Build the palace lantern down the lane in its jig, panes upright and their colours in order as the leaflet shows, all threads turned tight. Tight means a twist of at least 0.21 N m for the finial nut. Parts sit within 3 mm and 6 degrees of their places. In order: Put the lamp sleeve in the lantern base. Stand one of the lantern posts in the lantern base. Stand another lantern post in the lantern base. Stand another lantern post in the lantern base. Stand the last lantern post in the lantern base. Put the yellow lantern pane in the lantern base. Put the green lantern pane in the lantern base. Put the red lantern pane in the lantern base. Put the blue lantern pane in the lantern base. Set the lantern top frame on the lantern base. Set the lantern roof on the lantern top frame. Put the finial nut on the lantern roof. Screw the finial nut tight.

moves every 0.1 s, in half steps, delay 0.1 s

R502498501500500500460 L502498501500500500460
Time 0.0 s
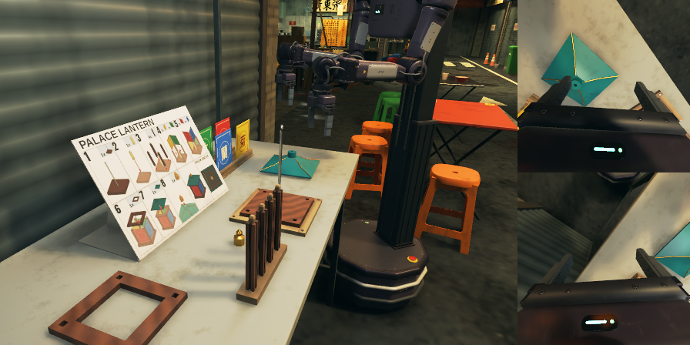C522 R533577653500600500532500405110e614534686 L557583557500600500533500405110e641533588

R495494502501498504460 L497492497497502503460
R486486503503494510460 L489482490491506507460
R470472506506486519500 L477466477481514512500
R449456505507478532500 L462446463471524521500
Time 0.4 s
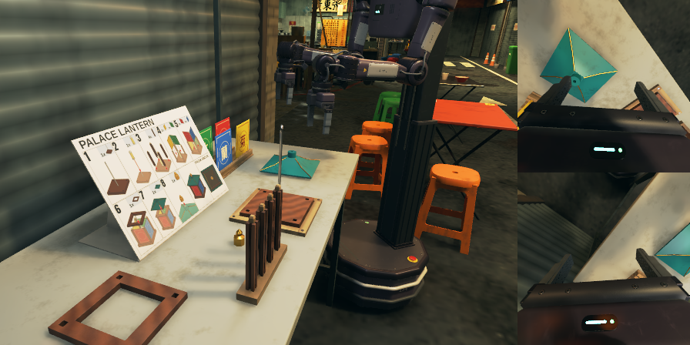C522 R530574654492600502537505407097e612534690 L554579555495600492527494404110e642533585

R428438506508470548460 L444424448463532533500
R413422507509464558467 L432410441459538543500
R406414507503460563500 L428402440459540549460
R408414503499458561500e425440649 L429400445463540550467
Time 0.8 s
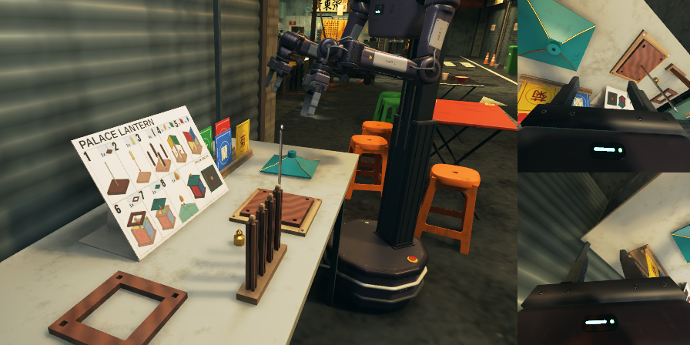C522 R511558655451587500553530421050e599530713 L539561542461587469506469405068e649530568

R417416506495454556500e449432637 L439402452470546547500
R435422515490446545500e477438611 L459412460481554540500
R465438521491442526500e488446585 L491432473491556524500e505494485
R498464529498446506500e483446564 L522462491499554504500e489486477
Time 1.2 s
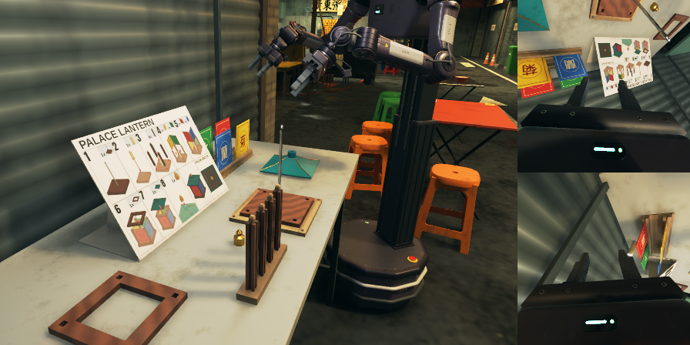C522 R496542657431567472568546443050e592517738 L530542533428567480481453413050e653527559

R517482536505448491500e478446549 L540482502502552490500e483468452
R531492543513444481500e473448535 L557492508502556477500e489438413
R552502557523436472500e462444522 L586504514497566461500e495400383
R562508563530438470500e455434520 L604512512492566452500e502376384
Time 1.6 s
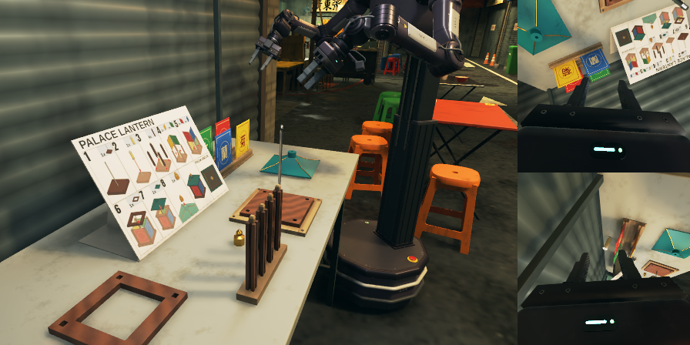C522 R503540667457578455590539483050e586504748 L542540536439578510438460433050e652514542

R554506558528450476500e458434517 L593510506490552458500e506378407
R544506550525458484500e465444509 L575508504490542469500e503390433
R539506544524462487500e467450503 L566506505489540473500e496400452
R538504543525462490500e469442504 L565506502486540474500e491408465
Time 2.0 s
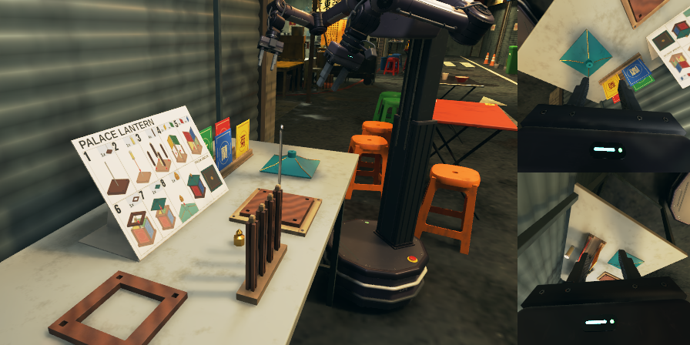C522 R514542678484591462594526522050e579491752 L560542537467592519410476464050e655489525

R537504545527462491500e470430506 L563506502483540477500e487418476
R537504545528462493500e475426506 L563504502480540478500e489426483
R539506546527462495500e478428501 L565506502480538478500e485432488
R539506550529460496500e482430498 L568504501478540479500e488438493
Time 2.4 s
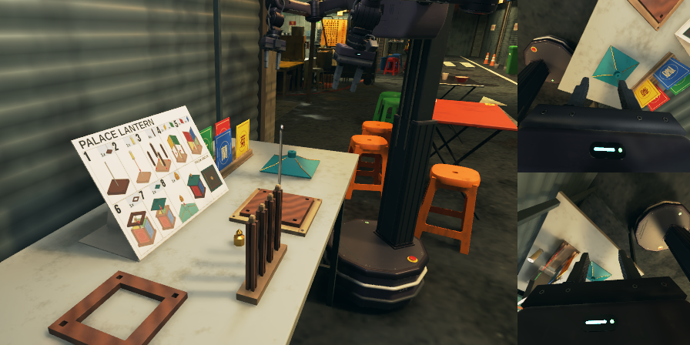C522 R521544688498598480584513553050e575474754 L573544537489599512401489495050e654471521

R540504555532458499500e484436496 L568504499474542482500e488442498
R534502546527464501500e491452497 L553480500481532487500e494438498
R523502532516476502500e491472495 L533448503492514493500e500436500
R511502517508488501500e493486491 L519440505e503440503
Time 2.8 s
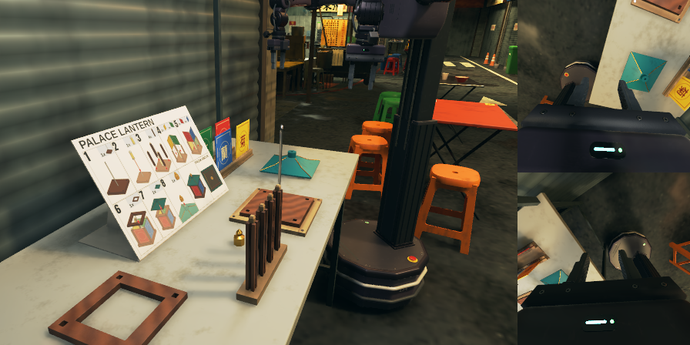C522 R528544697500600498567501574050e574463755 L584539537500600500402500519050e655458520

L511452504e501452504
L506470502500500500500e499472504
R503498499 L504488501
hold
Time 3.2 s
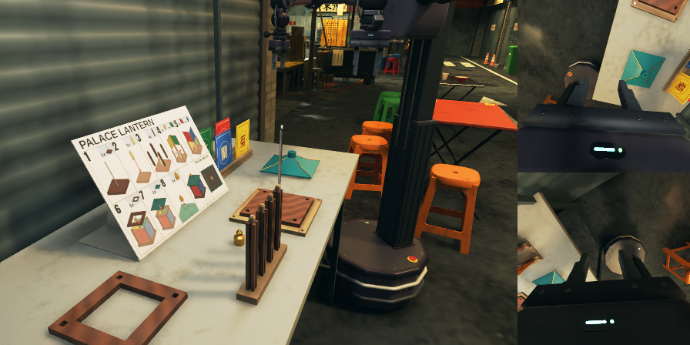C522 R528545698500600499566500575050e573463754 L586532538500600500402500519050e656451521

hold
hold
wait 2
R506498502 L504498501
hold
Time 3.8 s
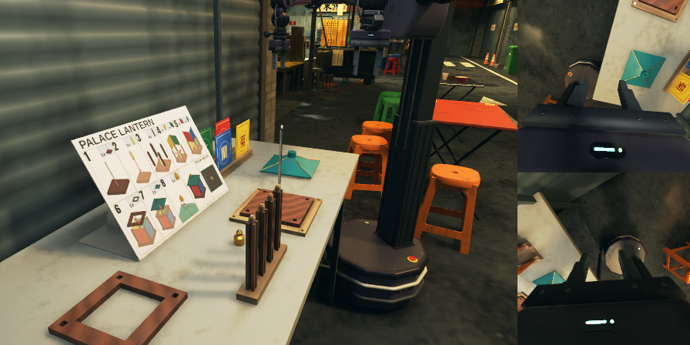C522 R528544698500600499566500575050e574463755 L586532538500600500402500519050e656451521

L504498501
hold
hold
B499501500
B497508500
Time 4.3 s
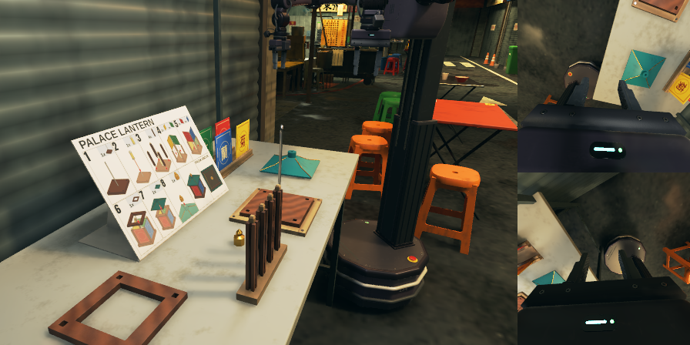C522 R529544698500600499566500575050e574463755 L586532538500600500402500519050e657451520

B492520500
B487533499
B483542499
B481549499
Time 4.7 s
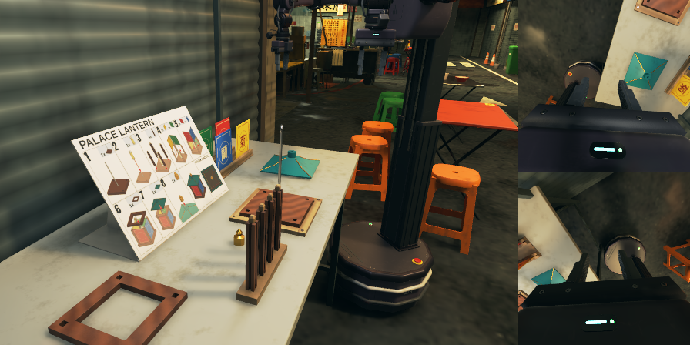C522 R535545691501600499566500575050e583463744 L592532531500600500402501519050e666451510

R506496496502500501500 B479553500
B478554499
B480551499
B482545499
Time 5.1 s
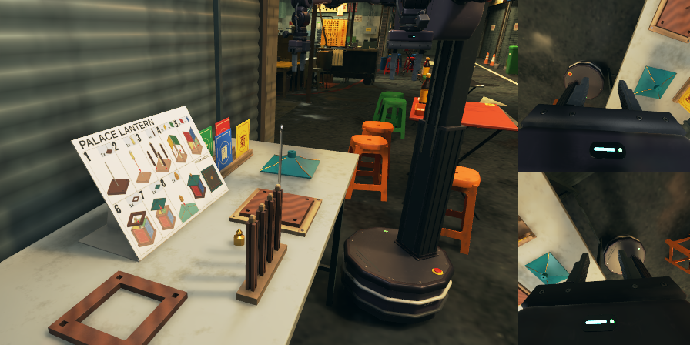C522 R553544670500600500566500575050e600463725 L610532510500600500402500519050e682451490

R498502506 B485537499
B490526499
B495515500
B500506500
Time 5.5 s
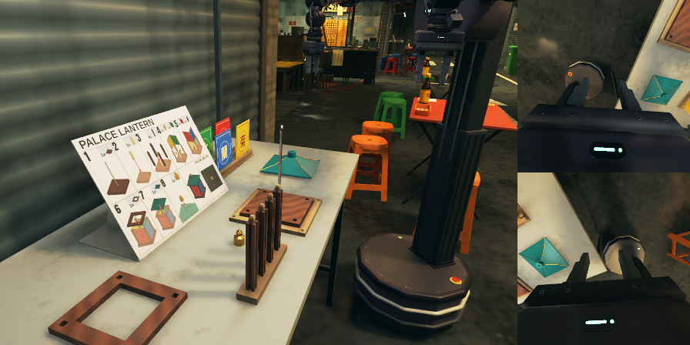C522 R564544658500600500566500575050e609463715 L620532498500600501402500519050e690451480

B506507499
B514517498
B521528497
B527536497
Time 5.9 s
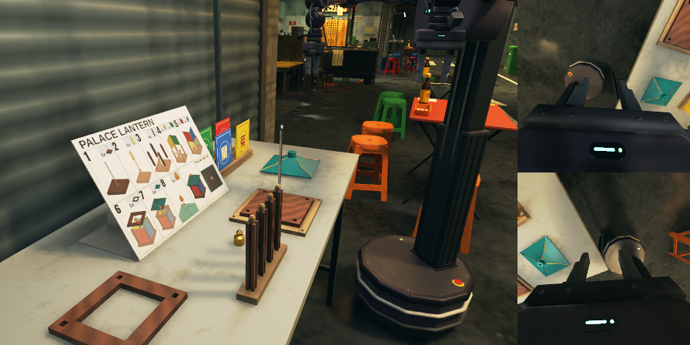C522 R561545656500600499567501575050e606463706 L617531495500600499402500520050e686451472

B532542497
B536547496
B538549495
B538549495
